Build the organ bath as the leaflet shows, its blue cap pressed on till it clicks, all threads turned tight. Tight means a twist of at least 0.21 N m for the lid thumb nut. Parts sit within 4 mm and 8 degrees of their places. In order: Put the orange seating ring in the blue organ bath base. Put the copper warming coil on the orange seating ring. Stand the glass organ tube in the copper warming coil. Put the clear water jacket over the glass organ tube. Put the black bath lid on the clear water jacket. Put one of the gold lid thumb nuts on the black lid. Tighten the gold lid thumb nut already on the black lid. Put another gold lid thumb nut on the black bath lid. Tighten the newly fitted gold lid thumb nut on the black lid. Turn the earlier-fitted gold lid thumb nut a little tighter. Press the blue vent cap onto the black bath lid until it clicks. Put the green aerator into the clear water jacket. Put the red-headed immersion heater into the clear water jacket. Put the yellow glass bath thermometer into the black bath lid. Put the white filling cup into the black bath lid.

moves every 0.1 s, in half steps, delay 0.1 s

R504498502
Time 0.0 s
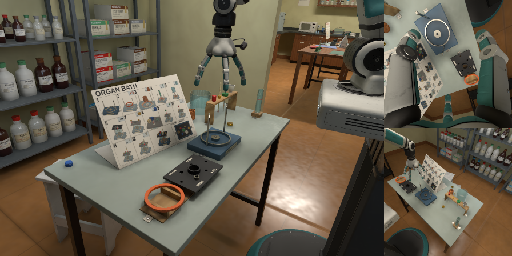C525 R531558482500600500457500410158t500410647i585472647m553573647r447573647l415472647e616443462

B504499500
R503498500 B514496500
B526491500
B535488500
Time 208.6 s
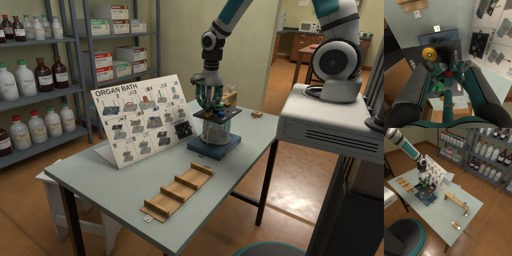C525 R525590498500600500512500599016t500485646i515495646m510513646r490513646l485495647e576448458

hold
hold
Rt500506497i491502495m495493496r505492495l509504495
Rt500499500i499500500m500499500r500499500l501500500
Ri501500500m500501500r500501500l499500500
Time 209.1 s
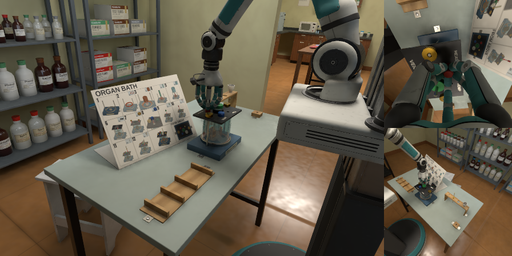C525 R525590498500600500512500599017t500485646i516495646m510514646r490514646l485495647e576449458

Rt500499500
Ri501500499m500501499r500500499l499500499
Rt500499499m501501499r499500499
Rt500496500i504498500m503503500r497503500l496499500
Rt500495500m503503500r497503500l496499500
Rt500497500i503499500m502502500l497499500
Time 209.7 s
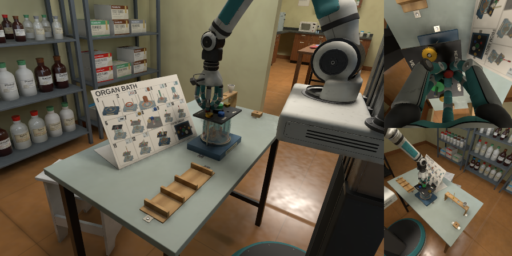C525 R525590498500600500512500599024t500481646i519494646m512517646r488516646l482494647e576449458

R503498500i501500500m500501500r499501500l498499500
Rm499499500
hold
hold
R503478500
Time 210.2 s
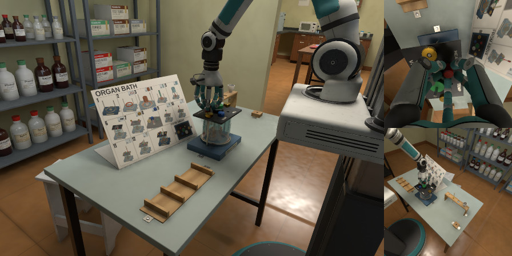C525 R525590498500600500512500599027t500479646i521493646m512517646r487518646l479493647e576449458

R503454500
R502426506m501500500
R502412516t500500501m500500501r501499501l502501500
R502414545500502500500t500503501i497501501m498498501r503497501l504501500
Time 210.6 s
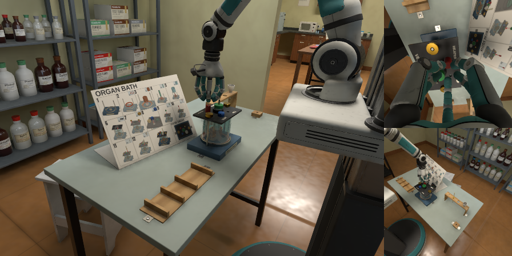C525 R525576500500600500512500599027t500479646i521493646m512517646r487518647l479493647e584444453

R503432574500506500500t500502499i496501498m498497498r503496498l506502497
R502460596500508500500t500501500i499500500m500499500r501498499l502500500
R503486608500510500500t500501500i498501500m499499500r501498499l501500500
R508504612500512500500t500504499i495502498m497496498r504495498l505502498
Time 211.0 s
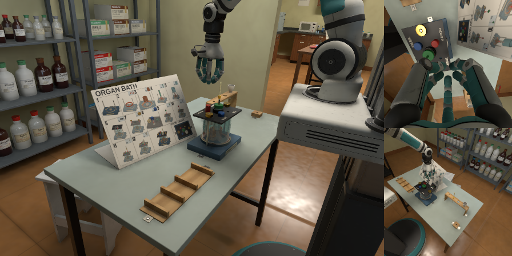C525 R525566519500600500518500598022t500481646i518494646m511515646r489515646l483494646e584446458

R513510611500512500500t500500501i500500501m500500501r500500501l500500501
R519510609502512499500t500501499i498500499m499498499r501499499l502501499
R526510609502512499500t500499501i502499502m501501502r498502502l497499502
R534510606502512499500i501500501r499501501
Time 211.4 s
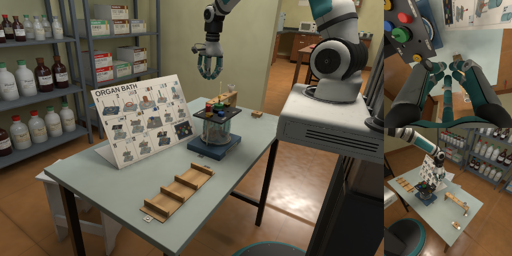C525 R528569542500600500526500596018t500482646i516495646m510514646r490513646l485495646e580453472

R540512604503510500500i501500501
R546512600501510502500l499500500
R551512596501512502500
R552518593502510499500
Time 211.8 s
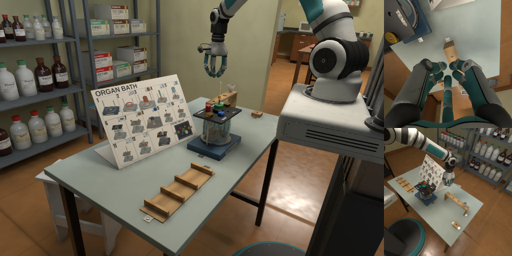C525 R538572564500600499534501594020t500482647i517494647m510514647r489514647l483495647e580461485

R547524587502506499500
R534532562
R520532532503502500500
R509520509
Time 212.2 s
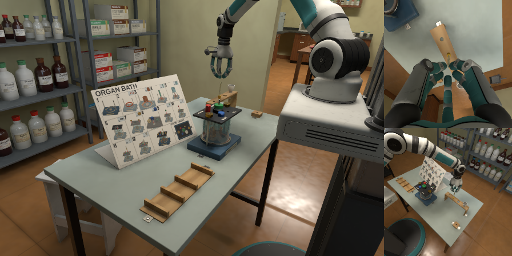C525 R545579579500600500537500593020t500482647i517494647m510514647r489514647l483495647e581469495

R503504500
R500498497
hold
hold
hold
